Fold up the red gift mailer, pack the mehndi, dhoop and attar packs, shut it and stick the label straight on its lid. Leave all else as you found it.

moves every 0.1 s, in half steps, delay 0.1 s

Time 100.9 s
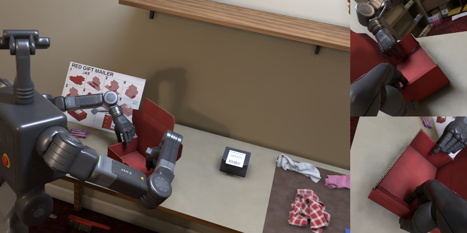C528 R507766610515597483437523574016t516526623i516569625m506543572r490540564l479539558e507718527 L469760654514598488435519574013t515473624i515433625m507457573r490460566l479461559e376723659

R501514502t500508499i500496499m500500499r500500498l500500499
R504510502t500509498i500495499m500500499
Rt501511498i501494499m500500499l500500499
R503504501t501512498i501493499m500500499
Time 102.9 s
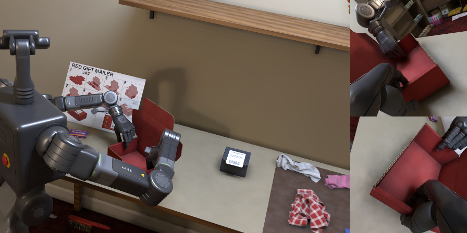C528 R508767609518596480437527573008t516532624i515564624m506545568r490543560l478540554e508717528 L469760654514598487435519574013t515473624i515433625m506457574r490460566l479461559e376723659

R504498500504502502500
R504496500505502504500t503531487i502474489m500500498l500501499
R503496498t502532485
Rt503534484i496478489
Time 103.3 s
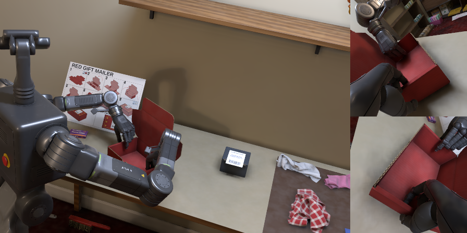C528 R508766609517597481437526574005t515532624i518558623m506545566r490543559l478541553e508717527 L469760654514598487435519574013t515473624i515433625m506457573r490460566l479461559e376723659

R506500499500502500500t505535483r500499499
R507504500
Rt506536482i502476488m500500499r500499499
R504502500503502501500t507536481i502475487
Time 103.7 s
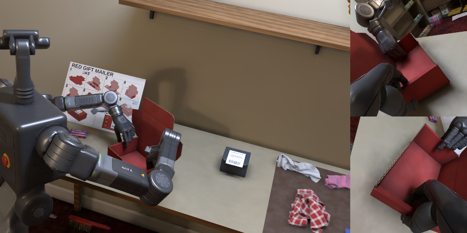C528 R508766609517596480437527573004t515533624i518558623m506545565r490543559l478541553e508716528 L469760654514598487435519574013t515473624i515433625m506457574r490460566l479461559e376723659

Rt507537481r500500498l501500499
Rt507538480i503474487m500499499
Rt508538479i504473486
Rt508539478i504473485m500499498
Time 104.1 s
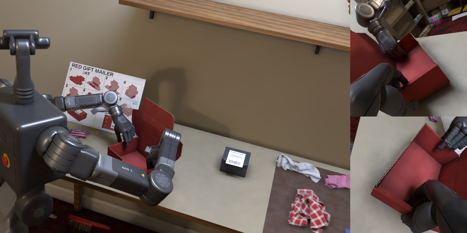C528 R508766609517596479437527573003t515533623i517558623m506545565r489545559l479541552e508716527 L469760654514598487435519574013t515473624i515433625m506457574r490460566l479461559e376723659

Rt508540477i504472485
R504502502t506532485i503478489m500500499r500499499
R506506501t502512496i501492497r500499500
R504510500503502501500t500499500i499500500m500500501r500500501
R504512500500502500500t500499500i499501500r500500501
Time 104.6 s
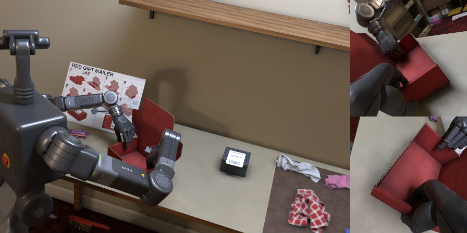C528 R508767609517596480438527573005t515533623i518559623m506546564r489544559l479541552e508717527 L469760654514598487435519574013t515473624i515433625m506457574r490460566l479461559e376723659

R504514500499500498500t500499500i499501500r500501500
R504516500498500497500r500500499 Lm500500506
R503516501496500498500
R503510501
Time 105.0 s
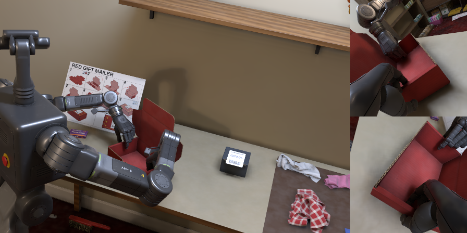C528 R508768609519596479438529573008t515531624i517562624m506546565r490545558l479541552e508717528 L469760654514598487435519574013t515473624i515433625m506457574r490460566l479461559e376723659

R503506501i500498499
R501498502t500501499
R501490502
Rt500503500i499502501m500498508r500496507l500498508
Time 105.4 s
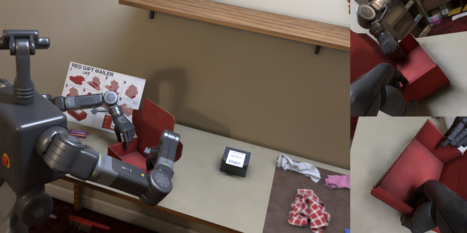C528 R508768609519596478438529573009t515530623i517562623m506546566r490545558l479541552e508716529 L469760654514598487435519574013t515473624i515433625m507457574r490460566l479461559e376723659

Rt501510498i500495499m500498506r500496505l500498506
R503502501t502519494i502484495m500499502r500498502l500500502
Rt502521493i503480493m500500497r500500497l501501498 Lm499500506
Rt501516495i501488496m500500497l501501498
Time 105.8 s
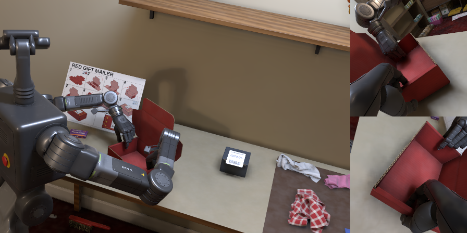C528 R508767609519596478438529573004t515532623i517560623m506544570r490542562l478540556e508716529 L469760654514598487435519574013t515473624i515433625m507457573r490460566l479461559e376723659

Rt501511497i500494498m500500497r500500497l501501498
R501502502500502500500t501513496i501493498m500500497r500501497l500500498
R501504502t503527489i504480491r500500498l500500498
R499506503499500498500t505540479i506467481m500501498r500500498l500501498
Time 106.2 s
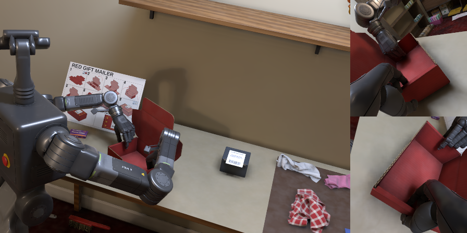C528 R508767609520595477439530573004t515533623i517559624m506544567r490543560l479540554e508716529 L469760654514598487435519574013t515473624i515433625m506457573r490460566l479461559e376723659

R499506503495500496500t505541477i505467479m500501498r500500498l500501498
R498502504495500496500t505541477i504468480m500501498
R498498504496500498500m500500498r500500498
R498498504 Lm500499507
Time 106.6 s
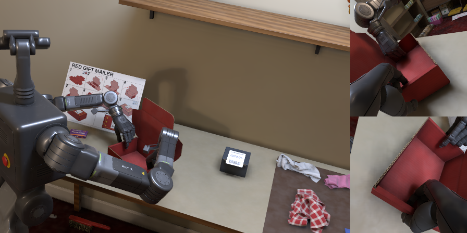C528 R509767609522594474439534572000t515536623i517555622m506545564r490544558l478541552e508715530 L469760654514598488435519574013t515473624i515433625m506458573r490460566l479461559e376723659

R499498506t506539478l500501499
R499498506
Lm500499507
hold
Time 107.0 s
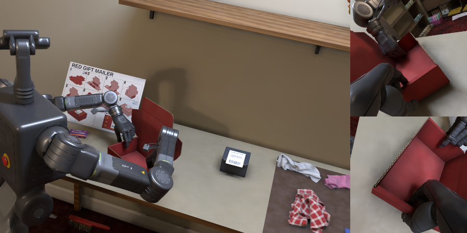C528 R509766609523594473439535571000t515536623i517555622m507545563r490544558l478542551e508715531 L469760654514598488435519573013t515473624i515433625m506458573r490460566l479461559e376723659

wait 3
R499506503505500504500t503522491i503483492
R499510503508500505500t500499500i500499500r500500501 Lm500498508
R501514502509502506500i500501500r500500501
R503516501509502506500t500500499i500501500r500501500
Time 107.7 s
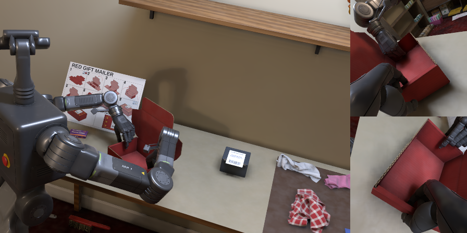C528 R509767609521595476439532572003t515533623i516557623m507545563r490544558l478542551e508716529 L469760654514598487435519573013t515473624i515433625m507457573r490460566l479461559e376723659

R504516500504500502500t500500499i500501499r500500499 Lm499499507
R503512501499500498500
Rm500500501
R501506502i501500500 Lm499500506
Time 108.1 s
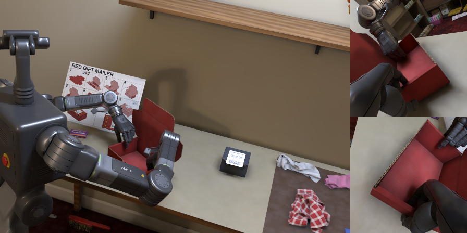C528 R509768609519596478439529573006t515531623i516558622m507545563r490544557l478542551e507717528 L469760654515598487435519573014t515473624i515433625m506456574r490460566l479461559e376723659

R499498503t501502501i499505502m500498511r500496508l501497508
R499490503t501509499i500497500m500498508r500496506l501497507
R501490502t502517495i501488496m500500502r500498502l501499502
Rt502514496i502488496m500500497r500500497 Lm500500506
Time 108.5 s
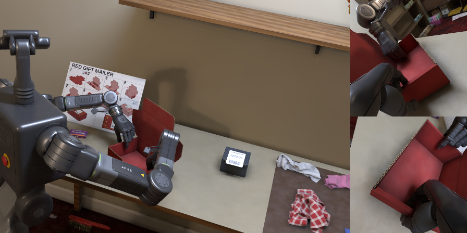C528 R508767609519596478439529573005t515532624i516560624m507543571r490541563l479539557e508716528 L469760654514598487435519573013t515473624i515433625m506457574r490460566l479461559e376723659

Rt501511497i501495499m500500497 Lm500500506
R501502502t501507498i500499500m500500497r500500497l500501498
Rt500505499i499500500m500500498r500500498l500500498 Lm500500506
R499500506502500503500t500502500i500499500m500500501r500500501l501500500
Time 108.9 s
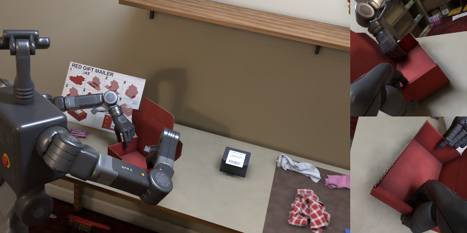C528 R508767609520595478438530573004t515532624i516558623m507544567r490542561l479540554e508716529 L469760654514598487435519573013t515473624i515434625m506457574r490460566l479461559e376723659

R498496508503498505500t500501500l500500501
R498486508506498506500t500500499i501499499 Lm500500506
R499476506510500508500t500501499i500500499l500500501
R501466502518500514500t500501499i500502499
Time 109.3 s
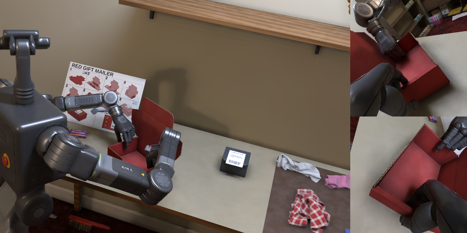C528 R508764610517597481437525573008t515528624i517559623m507543568r490542562l478540555e508716528 L469760655514598487435519573013t515473624i515434625m506458572r490460566l479461559e375723659

R505466497524500520500i500502500 Lm500499508
R511472491532502529500t499503499i500501500r500499499
R515484486539502537500t499505500i498506503m499500506r500497503l500499504
R519494486542502537500t499506499i498503502
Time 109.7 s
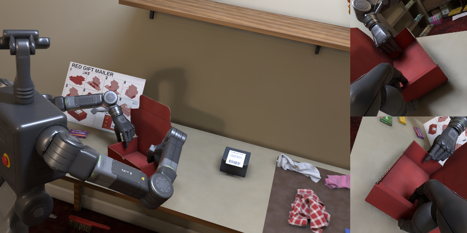C528 R507758611500600499434501575020t515518625i517560623m507545570r490543564l479540557e508719520 L469760655514598487435519573014t515473624i515433625m507457574r490460566l479461559e376723659

R523500483541504536500t500509499i499501502 Li500501500
R519506486529504524500i500496500 Li500502500
R513512490515504512500t501516497i502491497m500499499 Lm499501505
R505512497t502529492i505473489m500500497r500500497l501500498
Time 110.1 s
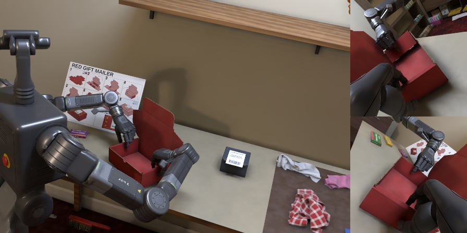C528 R509757609481596522437471572020t515520625i515566626m506545575r490540567l478539560e505725513 L469760654514598487435519574015t515473624i515432626m506455576r490460566l479461559e376723659

R505512497t505544483i508461479r500500497
R503508498501500502500t505546479i506462477r500500497l501501497 Li500503499m500503503
R503508498t506547477i504473483m500499496r500500497 Lm500503502
R503508501500502500500r500500497l501500498 Li501505499m500504502
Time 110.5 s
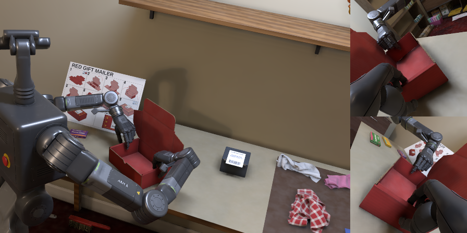C528 R510759608481595523437470572009t515526624i518551621m506547575r490540563l479540557e505725513 L469760654515598487435519574016t515473624i515431626m506455577r490460566l479461559e376723659

R501508502m501499496r500500497l500500498 Li501506499m500503502
R501508502500500500500r500500497l500500498
R501508502501500502500m500498496l500500498 Lm500503501
R499506503m500498496r500501497l500501498 Li500506499
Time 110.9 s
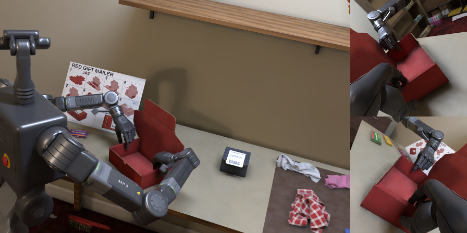C528 R510760608482596521437472573008t515528624i517551622m506549574r490540560l479540554e505725513 L470760654515598487435519574015t515473624i515431626m506456576r490460566l479461559e376723659

Lm501503500
Li500507499
Rm500498496r500501498l500501498 Lm500503500
hold
Lm500502500
Rt505535486i504480489m500500498r500501500 Li501507498m500502500
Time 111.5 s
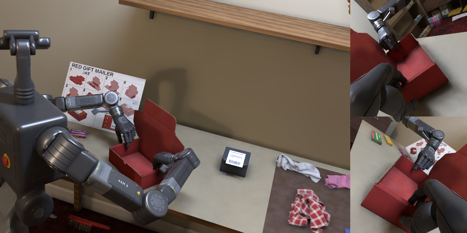C528 R510760608482596521437472573008t515528624i517551622m506550573r490542556l478542551e505725513 L470760653515598487435519574014t515473624i515432626m506457575r490460566l479461559e376723659

R498504501501502502500t501513497i501493497m500499499r500500501 L493534507
R497504499502504503500t500499500i500501500m500499500l500500501 L499532506
Rt500498500m500499500 L500532504
R501504502505502504500i500501500 L499532503m500501502
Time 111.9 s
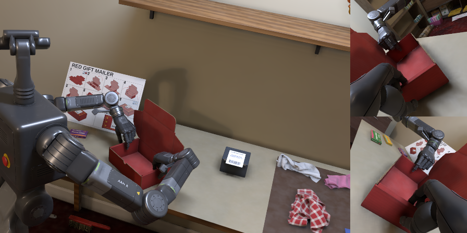C528 R509760608482596522439471573011t514525624i517553622m506550573r490542557l478542551e504725512 L470760653514598487435519574012t515473624i515435625m506459572r490460566l479461559e377723659

R503504501505500504500t501499500i500501500
R503502498505500504500t501497499i500505500m500499500r500499501l500499501 Lm500499504
R505500497507500507500t501499500i499510502m500497502r500499504 Li501502500m499499505
R506498499512500511500t501501500i499512502m501496502l501498503 Lm499499506
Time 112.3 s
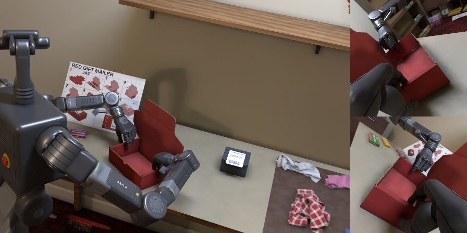C528 R509759608479594526440467572017t515522624i517559623m506549573r490541558l478541552e504726511 L470760653514598487435519574011t515473624i515436625m507459570r490460566l479461559e377723659

R506498499515500512500t500503501i498511502m501495502l501499503 Li500501500m500499507
R503500498514500510500t500504500i499506501m500495500r500500506l501499507 L498530504
R503502501509500506500t500509498i500492498m500498499r500500505l501499505 Lm500498508
Rt502527492i504471491m500499497r500500501l500500501 Li500501500
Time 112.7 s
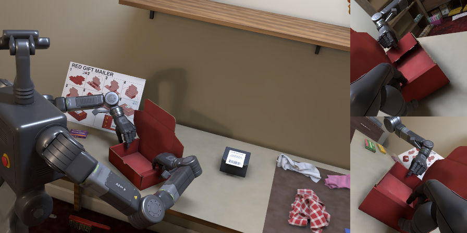C528 R510758607472590535443456569021t515522625i515571626m506544576r490540564l479539558e502729510 L470760653514598487435519574012t515473624i515435625m507458571r490460566l479461559e377723659

Rt505542482i507458480m500500497r500500497l500500497 Lm500499507
Rt506546478i508459478m500500497l501500497 Li500501500m500499508
Rt504542481i506466482m500500497r500500497l501501498 Lm500498508
R501504502t504536483i505474486m500500497r500500497l501501498 Li500501500m499498508
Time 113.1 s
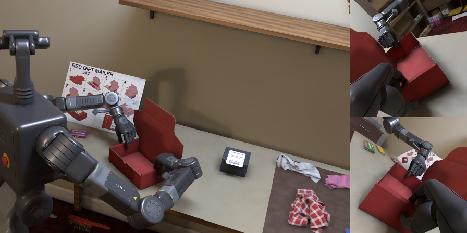C528 R510758607472590535443456569003t516532622i517555622m506545572r490540562l479539556e502729510 L470760653515598487435519574012t515473624i515434625m507458571r490460566l479461559e377723659

Rt504536482i505473484m500500497l500500498 Lm499498508
R499504503t505536481i506471483m500500497r500500497l500500498 Lm499498509
Rt505536481i506469482m500500497l500500498 Lm500497509
Rt505537480i506469480m500500497r500501498l500501498 Lm500497509
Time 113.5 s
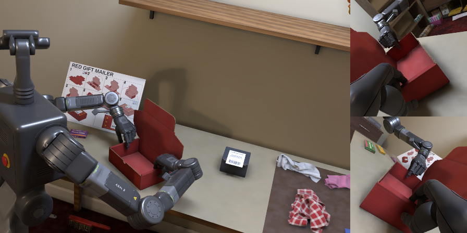C528 R510759606472590535443456569001t515534622i517556623m506545568r490540559l479540553e502729510 L470760653515598487435519573012t515473624i515434626m506458572r490460566l479461559e377723659

R499504506 Lm500496509
Rm500500497r499501498l500501499 Li499501499m500496509
R499504506 Lm500496509
R499506506 Lm499496509
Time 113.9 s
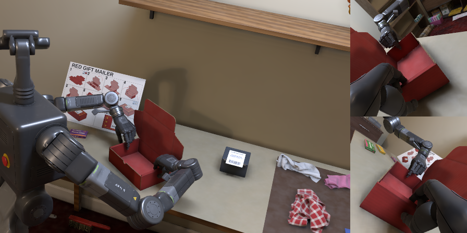C528 R510759606472590535443456569001t515534622i517556623m506545564r490541557l478541552e502729510 L470760654515598487435519573013t515473624i515433625m507457573r490460566l479461559e377723659

Ri506469481m500500499r500502499l500501499
Lm499497509
Li500503500
Lm500497509
hold
R499504506493500497500e508488502 Lm500497510
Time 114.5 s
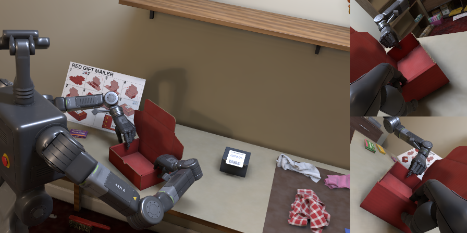C528 R510759606472590535443456569001t515535622i517556623m507545563r490543556l478542551e502729510 L470760654515598487435520573014t515473624i515432626m506457573r490460566l479461559e377723659

R497504507486500490500
R497502507483498485500 Li501504499
R497502507484498486500 Lm499496509
R497504507485500488500
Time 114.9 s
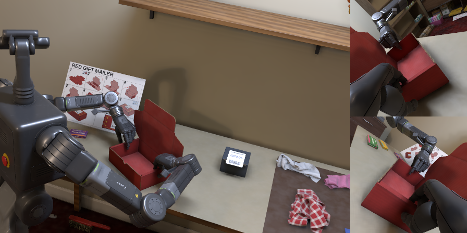C528 R510759607481595524439469573000t515535622i517555622m507545563r490543556l478542551e505725511 L470760654515598487435520573014t515473624i515432626m506457574r490460566l479461559e377723659

R499506506487500491500
R499510503491500494500 Li500504499
R499516503495500496500 L502532499
R499522503495500496500t506536480i506472483 Li500505499
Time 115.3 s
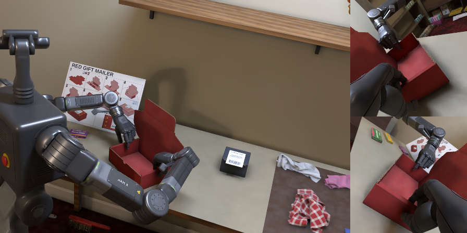C528 R510760607485597519438476575000t516535622i517554622m507545563r490543556l478542551e506723512 L470760654515598487435520573014t515473624i515432626m506457574r490460566l479461559e377723659

R499528503
R498534504494498499500
R498538504493498497500
R498542504493500497500
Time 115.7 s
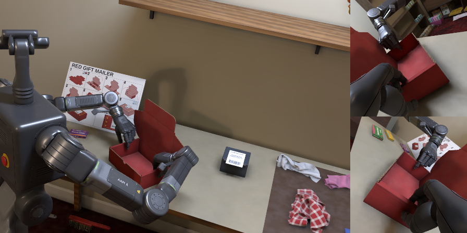C528 R511760607488598517437479575000t516536622i517554621m507545563r490543556l478542551e506723513 L470760654515598487435520573014t515473624i515432626m506457574r490460566l479461559e377723659

R498544504493500497500 Li501506499m500496508
R498546504
hold
hold
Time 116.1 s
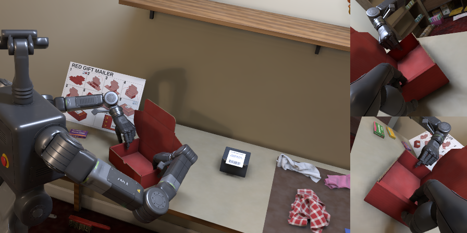C528 R511761607490598515437482576000t516537621i517554621m507545562r490543556l478542551e506723513 L470760654515598487435520573014t515473624i515433626m507457574r490460566l479461559e377723659

R498546504492500498500t503531484i505475485
R498546504488500496500t503528487i505477488 Li500506498
R498546504487500494500t503526488i504479489
R498548504487500494500t503525489i504481490
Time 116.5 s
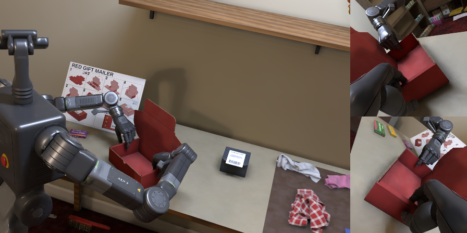C528 R511761607493599512437486576000t516536621i517554621m507545561r490543556l478542551e507722514 L470760654515598487435520573014t515473624i515433625m507457573r490460566l479461559e377723659

R497548502490498495500t502524489i503482491 Li501507499
R498548501492498498500t502523490i503483492
Rt502523491
R498546501494500501500t501522491 Lm499497509
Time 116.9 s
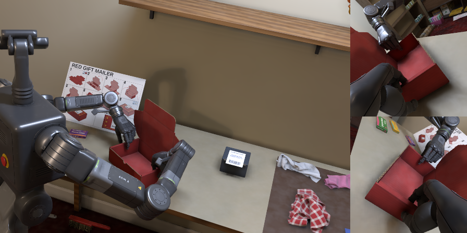C528 R511761607496600508436492577000t517536621i519553621m507545561r490543556l478542551e507721515 L470760654515598487435520573014t515473624i515433626m507457573r490460566l479461559e377723659

R497546499i501484493
hold
hold
R498546497498500504500t500518494i501488495
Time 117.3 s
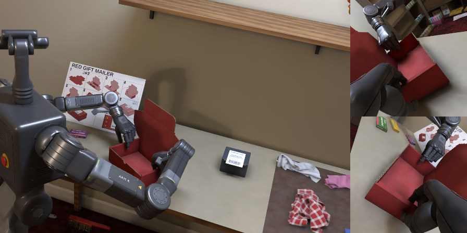C528 R511761607496600507436492577000t517536621i518553621m507546561r490543556l478542551e507721516 L470760654515598487435520573013t515473624i515433626m506457573r490460566l479461559e377723659

R498548497500500504500t500515496i501491497
R498550497501500506500t500512496i501494498
R500550496501498506500t500512497i501496499 Lm499497509
R501550494501498506500t500511497i500497499
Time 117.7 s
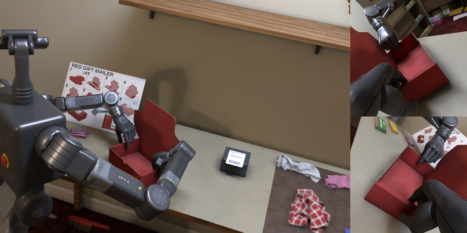C528 R511761608494599510436489576001t517533622i518553621m507546560r490543556l478542551e507722515 L470760654515598487435520573013t515473624i515433626m506457574r490460566l479461559e377723659

R501552494501500506500t500511497i500498499
Rt500511497i500498500
R501550494t500511497i500499500
hold
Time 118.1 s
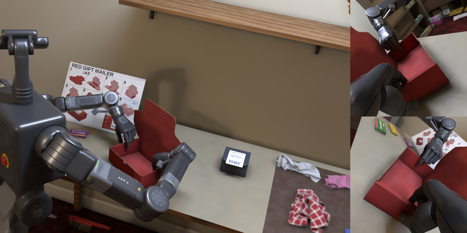C528 R510762608494599513436486576003t517532623i517553622m507546560r490543556l478542551e506722514 L470760654515598487434520573013t515473624i515433626m506457574r490460566l479461559e377723659

Rt500510498
Lm500497509
hold
R502550492i500499500
Ri499500500 Li501507498
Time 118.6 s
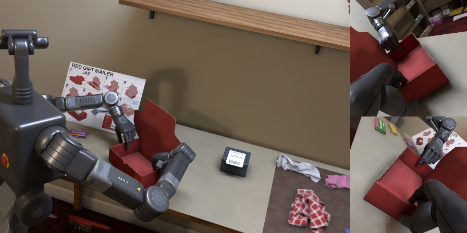C528 R510762608494599513436486576003t517531623i517553622m507546560r490543556l478542551e506722514 L470760654515598487435520573013t515473624i515433626m506457574r490460566l479461559e377723659

Ri500500499
Ri500500499
Li500507498
Ri500500501
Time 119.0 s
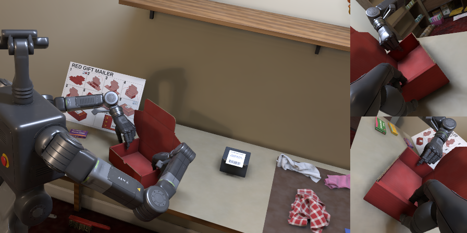C528 R510762608494599513436486576003t517531623i517553621m507546560r490543556l478542551e506722514 L470760654515598487435520573013t515473624i515433625m506457574r490460566l479461559e377723659

hold
hold
hold
hold
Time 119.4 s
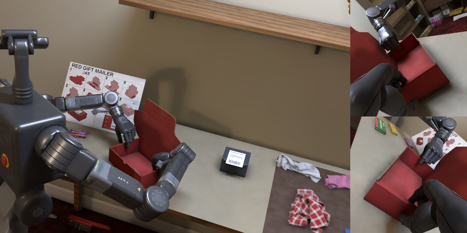C528 R510762608494599513436486576004t516531623i517553622m507546560r490543556l478542551e506722514 L470760654515598487435520573013t515473624i515433625m506457574r490460566l479461559e377723659

hold
hold
Lm500497508
hold
